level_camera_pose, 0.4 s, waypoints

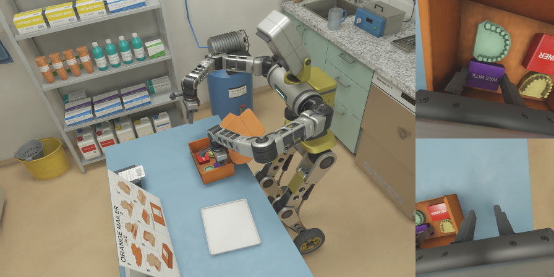R -210 1023 1315, -16 99 -5, -31 0 95, 35. L -73 1146 1088, 0 100 0, -31 0 95, 59. Base. Camera 1165, -8 66 75, 99 11 0
R447756579484599495469500595035 L482787522500600500469500595059 B500500500

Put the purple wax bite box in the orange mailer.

L482786522500600500469500595070
